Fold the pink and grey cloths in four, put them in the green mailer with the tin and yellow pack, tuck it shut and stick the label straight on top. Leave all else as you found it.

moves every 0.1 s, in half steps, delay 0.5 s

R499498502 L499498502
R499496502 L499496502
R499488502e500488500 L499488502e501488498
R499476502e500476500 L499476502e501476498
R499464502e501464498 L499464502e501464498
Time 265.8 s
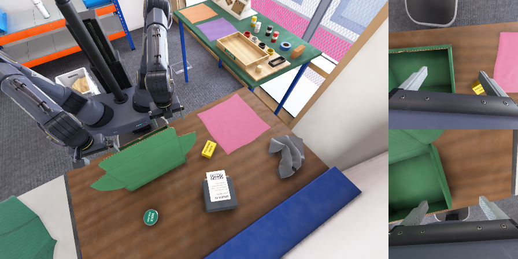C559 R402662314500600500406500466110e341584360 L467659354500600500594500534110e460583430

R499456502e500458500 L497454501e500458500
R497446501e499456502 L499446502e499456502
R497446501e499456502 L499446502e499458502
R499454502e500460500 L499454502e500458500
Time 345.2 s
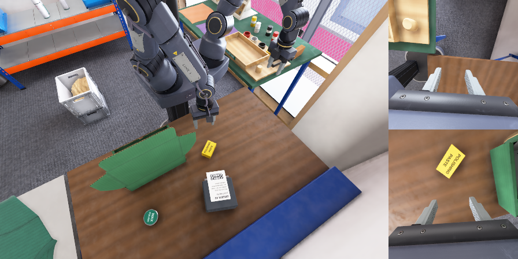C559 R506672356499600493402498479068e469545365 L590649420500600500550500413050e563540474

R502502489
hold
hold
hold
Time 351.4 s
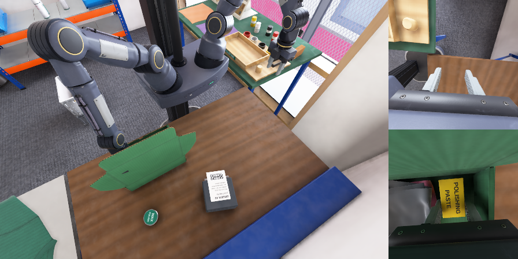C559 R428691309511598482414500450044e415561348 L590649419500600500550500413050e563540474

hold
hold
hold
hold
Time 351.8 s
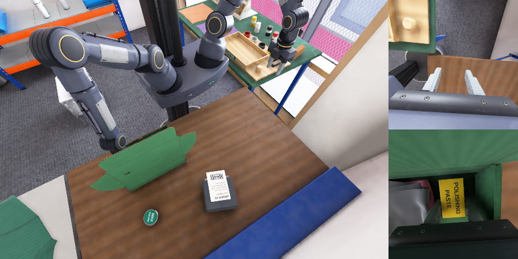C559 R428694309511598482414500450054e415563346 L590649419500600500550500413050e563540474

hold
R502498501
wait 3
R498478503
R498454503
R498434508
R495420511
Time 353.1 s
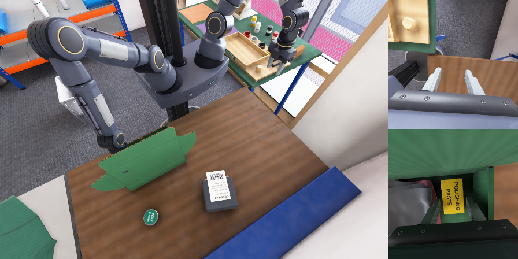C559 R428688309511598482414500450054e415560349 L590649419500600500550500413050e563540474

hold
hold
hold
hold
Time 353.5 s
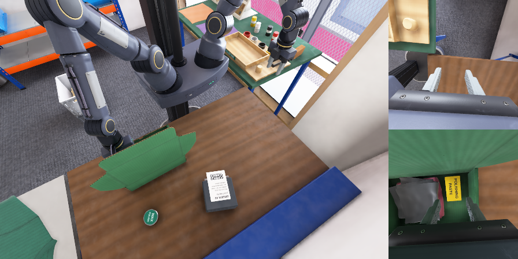C559 R427669312511598482414500450054e417547365 L590649420500600500550500413050e563540473

B500498500
B499492501
B498484503
B497476504
B496467505
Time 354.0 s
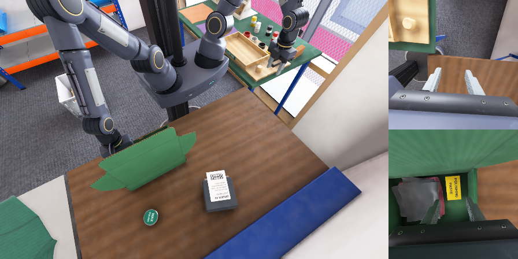C559 R427669312511598482414500450054e417547365 L590649419500600500550500413050e563540473

R497500501 B495459507
B495452508
B494446509
B493442510
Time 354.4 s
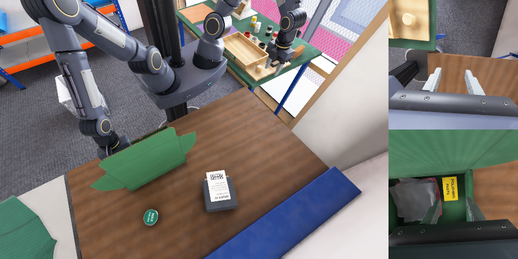C559 R424669309511598482414500449054e415547363 L587649418500600500550500414050e560540472

B493437511
B493432511
B492429512
B492428512
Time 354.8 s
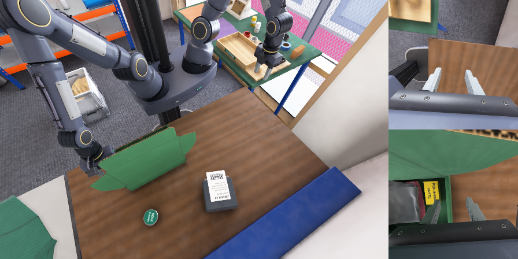C559 R411669298511598482415500447054e402547353 L571649410500600500552500415050e545540465

B492430511
B492429512
B493432512
B493434511
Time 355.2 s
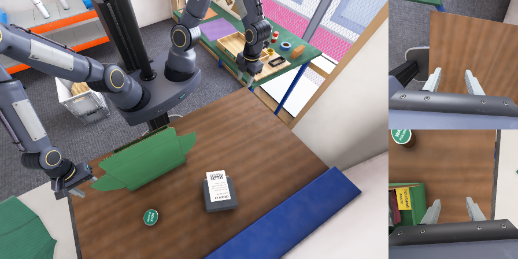C559 R390669279512598483417500444054e376547332 L546649397500600500555500417050e515540449

B493438510
B493444509
L503500507500500500500 B494448509
B495455507
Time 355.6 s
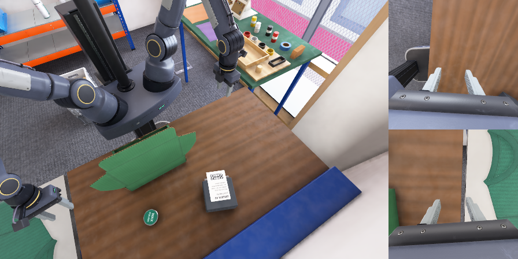C559 R372669263513598483419501442054e360547318 L524649385500600500558500418050e496540438

B496464506
L502502504 B497471505
B497480504
B498488502
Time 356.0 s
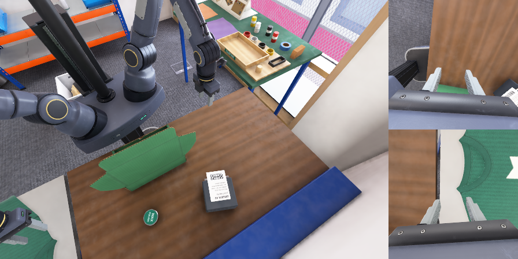C559 R354669244513598484421501439054e338547296 L502649372500600500561500420050e469540422

hold
hold
hold
hold
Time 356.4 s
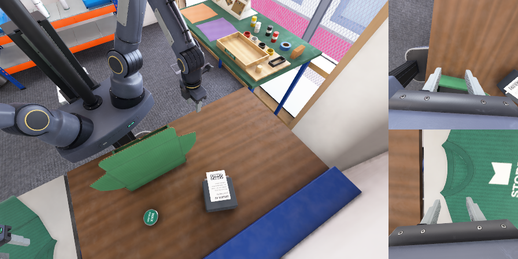C559 R346670236514598484422501438054e329546288 L492649365500600500562500421050e458540415

hold
R541498509500500500505
R585498514500500500510
R605498517
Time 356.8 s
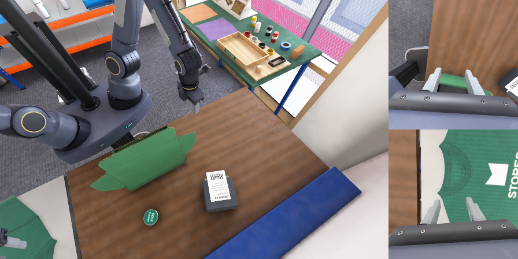C559 R345669235514598484422500438054e328547287 L492649365500600500562500421050e457540415

R605498519500500500508
R601496519
R602496517500500500506
R603498516
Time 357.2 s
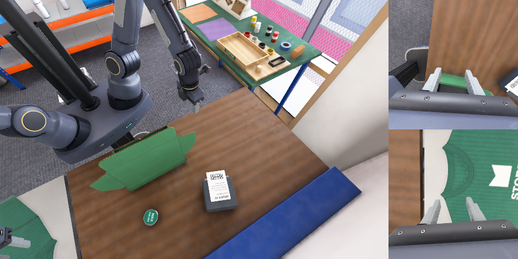C559 R354669236514598484422501438061e332546286 L491649365500600500562500421050e457540415

R603498516498500499504
R602498517
R601500519500498500503
R599502523503496502500
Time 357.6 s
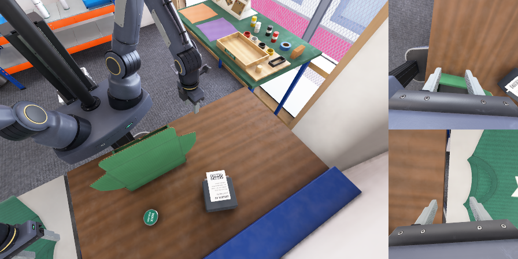C559 R373669240513598484422500438075e340545284 L491649365500600500562500421050e457540415

R598506527505492503500
R596510530505488503500
R597514533506486506500
R595516537506484509500
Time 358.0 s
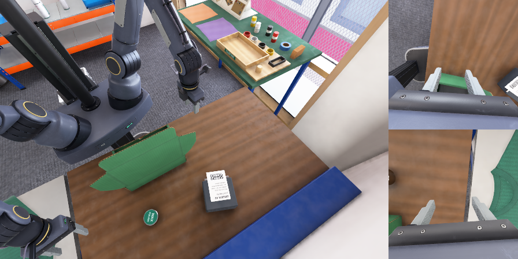C559 R395669243513598483422500438082e355546282 L491649365500600500562500421050e457540415

R595516539508482510500
R594518538511482509500
R592518537509482508500
R592518537508482510500
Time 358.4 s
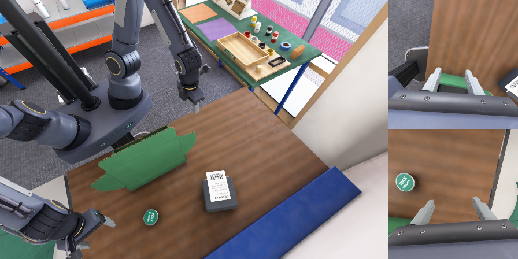C559 R419671250510599488427500432082e373550281 L491649365500600500562500421050e457540415

R588516537508482510500
R554510523
hold
R497498501501500498500
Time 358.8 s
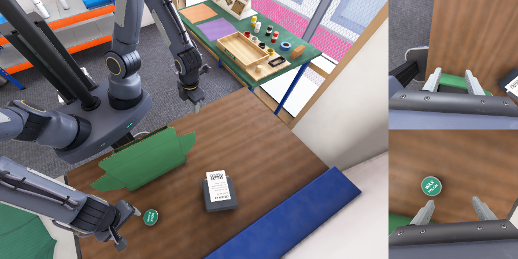C559 R439675258504600496437499423082e388558280 L492649365500600500562500421050e457540415

hold
hold
hold
hold
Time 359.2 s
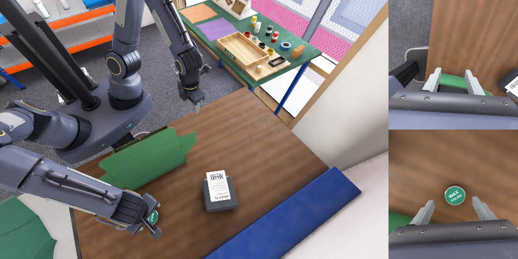C559 R452678263499600500443499418082e397565280 L492649365500600500562500421050e457540415

hold
R497500498
hold
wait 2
R492528502
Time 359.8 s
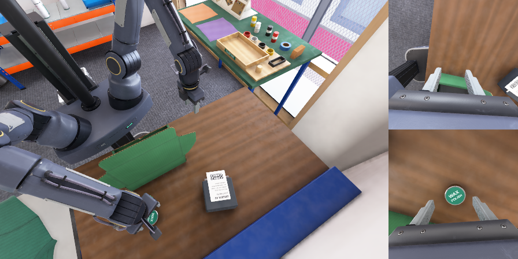C559 R451678263500600500443500418082e397565280 L492649365500600500562500421050e457540415

R486558503
R487560502
R493548500
R497540501
R499538502
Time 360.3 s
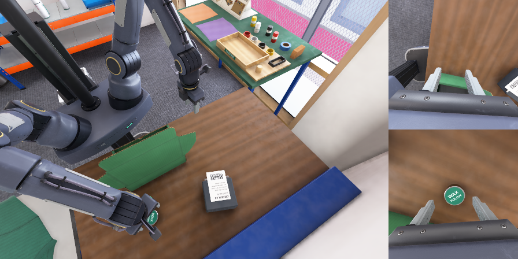C559 R451678262500600500443500418082e397565280 L492649365500600500562500421050e457540415

R500524500
hold
hold
R497498501498500499467
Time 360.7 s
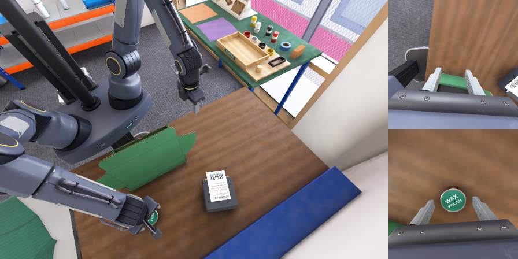C559 R449691263500600500443500418082e401573277 L492649365500600500562500421050e457540415

hold
hold
hold
hold
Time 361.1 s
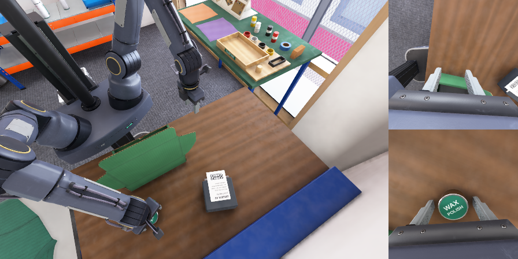C559 R450695263500600500443500418082e403575277 L492649365500600500562500421050e457540415

hold
hold
hold
R499454502500500500490
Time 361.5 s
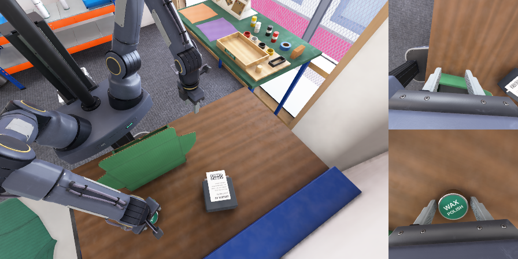C559 R450695263500600499443500418058e403574277 L492649365500600500562500421050e457540415

R497410501
R489392498
R474408493
R448436482e438458495
R421460473
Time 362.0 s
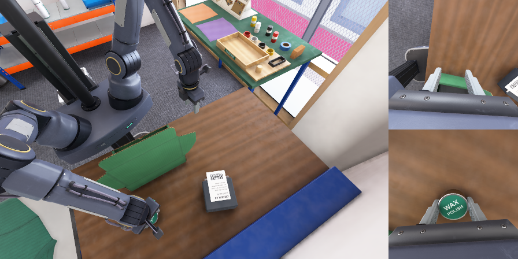C559 R449692263500600500443500418057e402572278 L492649365500600500562500421050e457540415

R403478467
R397482465
R396484467
R396486472502502501500
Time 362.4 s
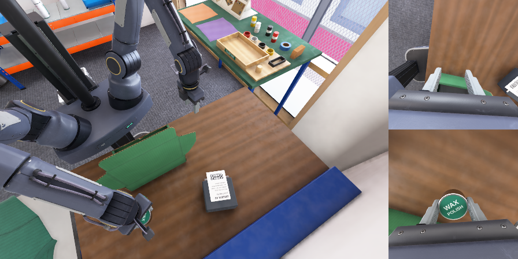C559 R444673261500600499443500418056e390560280 L492649365500600500562500421050e457540415

R397488484502508501500
R404488500500516500500
R413490524499524502500
R418494546499534502500
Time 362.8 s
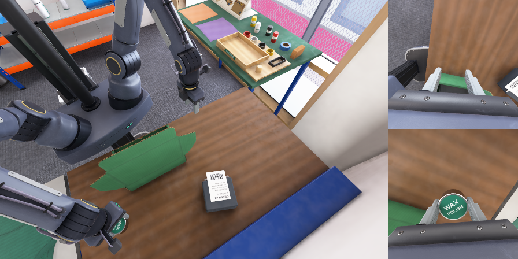C559 R426669254501600500443500418056e378555278 L492649365500600500562500421050e457540415

R423496568500538500500
R431498580500538500500
R439498589502532501500
R447498594502524501500
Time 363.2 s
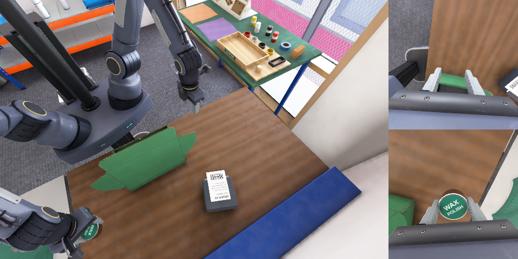C559 R403667253500600500434500424056e361548281 L491649365500600500562500421050e457540415

R461500598500514500500
R475500599
R498498595
R524498587
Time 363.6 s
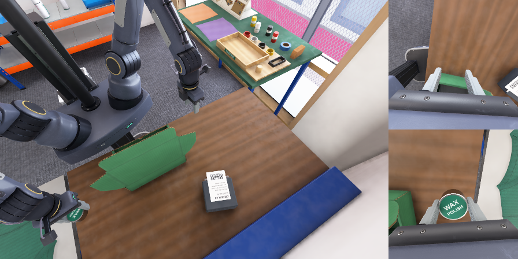C559 R389667266500600499418500443056e355542288 L491649365500600500562500421050e457540415

R550500580
R567500571
R581500568
R589500566
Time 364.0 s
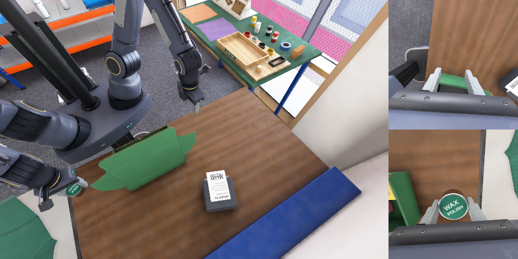C559 R382667287500600499413500450056e350538297 L491649365500600500562500421050e457540415

R591498567
R589500566
R581510559
R568526550
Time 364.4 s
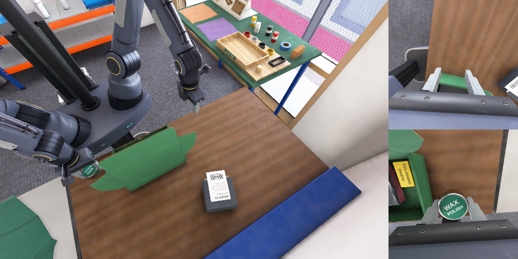C559 R396667305500600499414499450056e363537302 L492649365500600500562500421050e457540415

R547554534
R525576517
R510588506
R502582501
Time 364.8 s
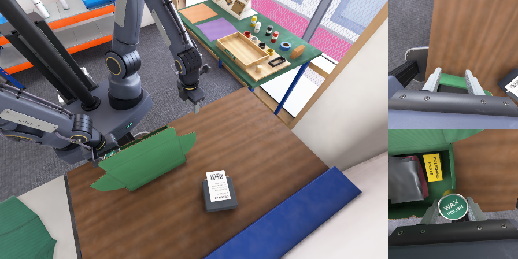C559 R412667317500600499413499450056e376538307 L492649365500600500562500421050e457540415

R497568501
R496550500500500500514
R497526498500500500511
hold
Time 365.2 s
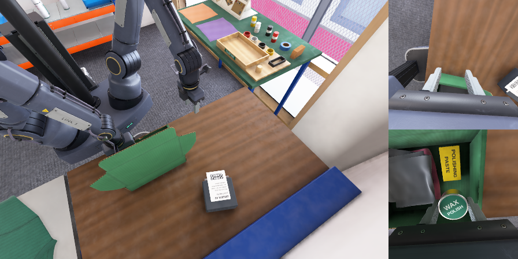C559 R421680323500600500413499450056e395546314 L492649365500600500562500421050e457540415

hold
R497498501
hold
hold
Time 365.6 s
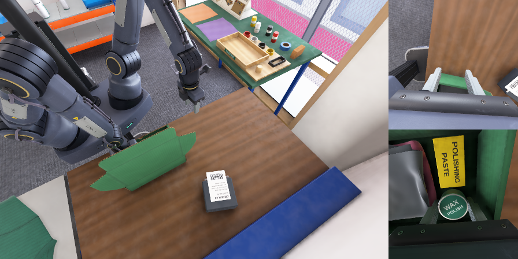C559 R421694323499600500413499450056e412558319 L492649365500600500562500421050e457540415

hold
R497476501
R497452501
R497428501
R498410499e407438460
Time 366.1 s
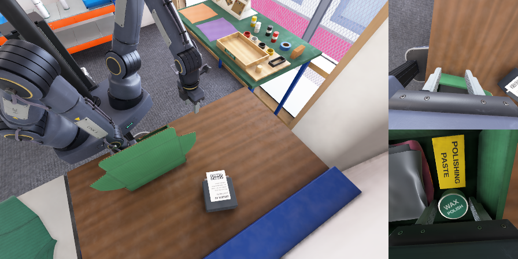C559 R421694323500600500413500450067e412557320 L492649365500600500562500421050e457540415

R498400499e397442458
R496406500
R497438501
hold
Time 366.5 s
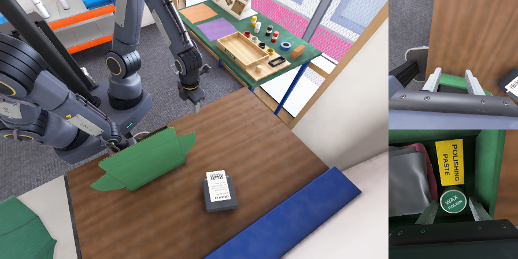C559 R421687323500600500414500450067e407553318 L492649365500600500562500421050e457540415

hold
R497500501
hold
B495504496
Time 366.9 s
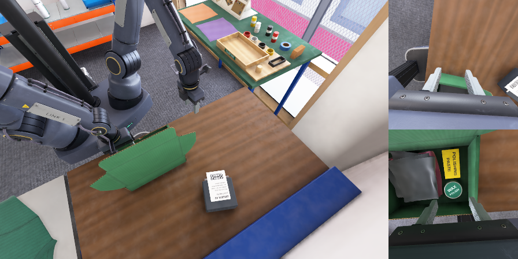C559 R421667323500600500414500450067e384540310 L491649365500600500562500421050e457540415

B486512488
B475521479
B467528472
B459535465
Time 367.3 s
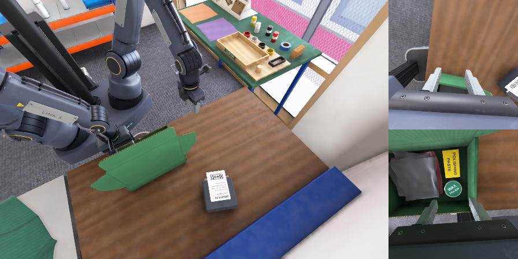C559 R421666323500600500413500450067e384540310 L492649365500600500562500421050e457540415

B455540461
B453542459
B452543458
B454541460
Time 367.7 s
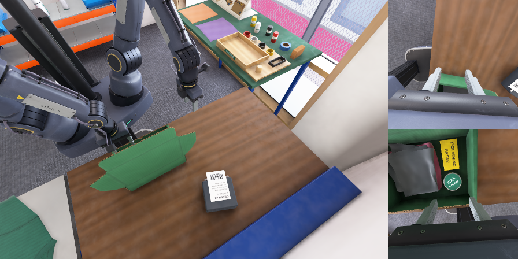C559 R417666330500600500411500454067e380540317 L490649369500600500558500419050e457540419

B458537464
B464531469
B473524476
B482515484
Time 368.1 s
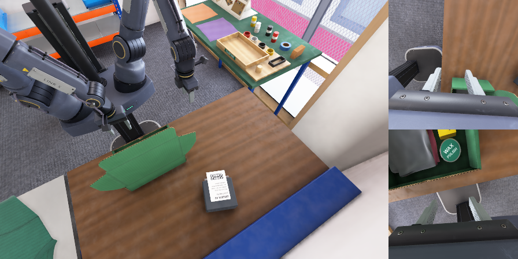C559 R410666352500600500407500464067e372540341 L487649382500600500549500413050e460540434

B491507493
hold
hold
hold
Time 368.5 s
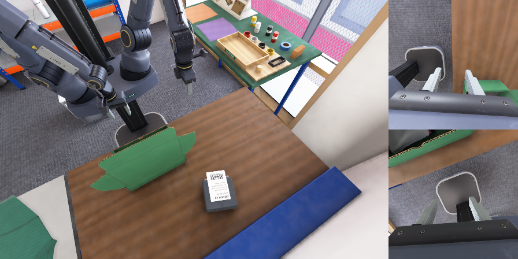C559 R406666371500600500403500474067e367540366 L486649394500600500539500408050e465540449

hold
hold
hold
hold
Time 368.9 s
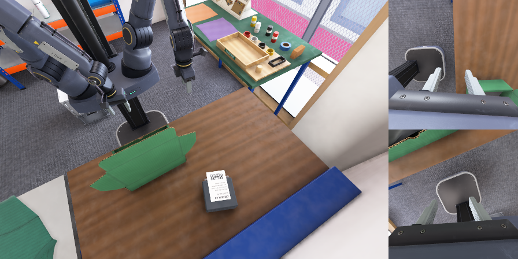C559 R406666374500600500403500476067e366540372 L485649395500600500538500407050e466540452

R495482457498474496496 L500490477498498503500
R491464415498446492493 L502480450497496505497
R489456395496436491500 L503476437496496507500
R487458398496436491489 L502478438496494507500
R490456398495432490500 L503478441495494509500
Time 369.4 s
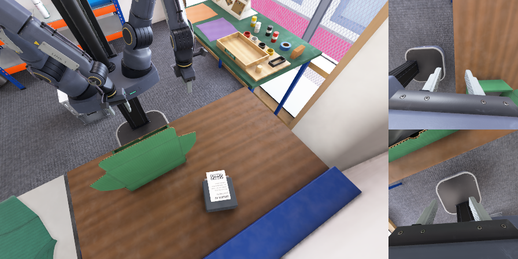C559 R406666374500600500403500476067e366540372 L486649395500600500538500407050e466540452

R491456399495432490497 L503476441495496509500
R490456400495434492500 L505476442496496507497
R490456400495434492496 L506478440496494507496
R491458403495436490500 L505478442496494507500
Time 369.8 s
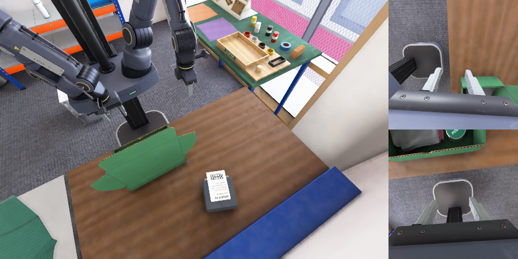C559 R405661360504600499415503448062e354540365 L486646387497600498540500408050e469542448

R492458402495436490496 L505478442496494507500
R489458402496434491500 L503478441496496507500
R489456399496432491497 L504478439495496509497
R490456400495434490500 L504476439495494509500
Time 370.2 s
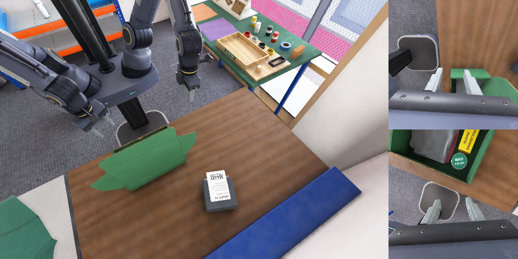C559 R403651338512599500450506413053e340542358 L488641374491599495543500410044e473544442

R495458404494438491500 L507478439496494507500
R508464409495446492500 L508478432497496505500
R524468414497458493500 L509480424497498505500
R551476421498476496500 L510482410498498503500
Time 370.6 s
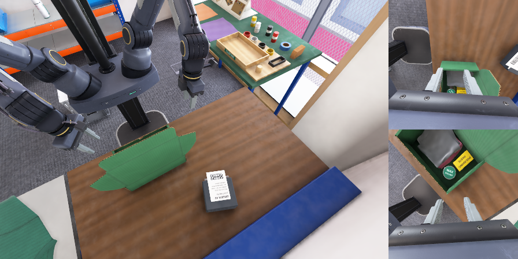C559 R401641314518598506502505400042e333549349 L489636359485598492547500412040e477549433

R567482433498490499497 L512486407
R549490462 L508492441
L501496482
hold
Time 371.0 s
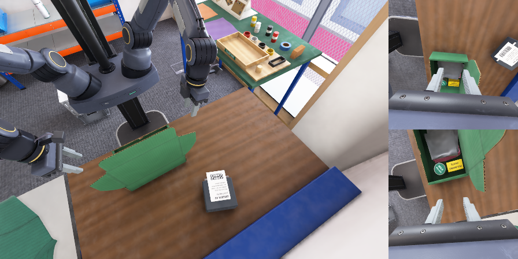C559 R401633296521597511540502408042e334555341 L491632347481597489550500413040e479553426

hold
R500500500
hold
hold
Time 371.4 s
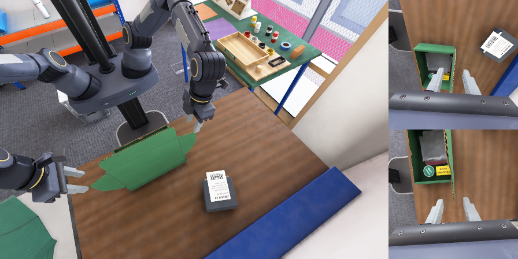C559 R412630281521597513551501414042e346566332 L493630329479597488551501414040e480562410

hold
hold
hold
hold
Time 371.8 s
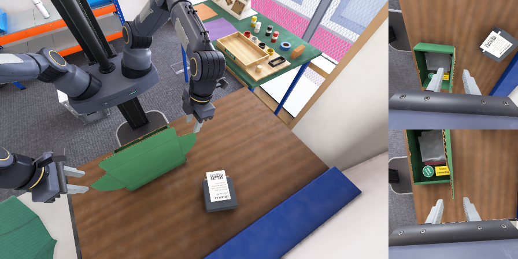C559 R412629282521597512550500414042e347566332 L493629329479597488551500414040e480562410

L501498503
R500498504
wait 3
R504526509 L495524501
R508550517 L489550498500502500500
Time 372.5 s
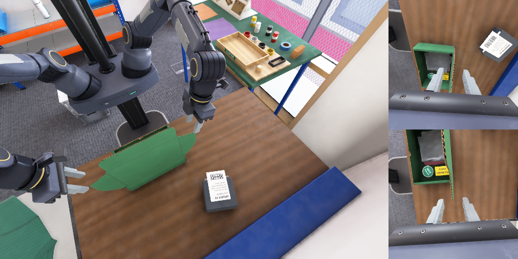C559 R412629281521597512550500414039e347566332 L493629329479597488551500414040e480562411

R510558515 L488558497
R509548508 L489548495
R509546508 L488546497
R509542508 L489542498
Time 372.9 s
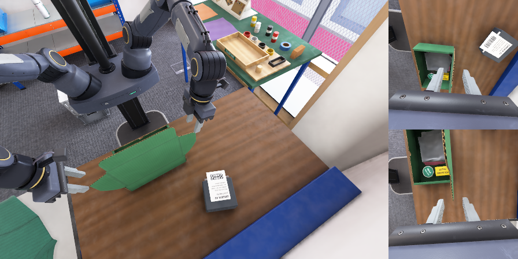C559 R413630282521597512550500414039e347566332 L493629329479597488551500414040e480562411

R506526506 L494526499
hold
hold
R498496503500502500461 L498496503500500500460
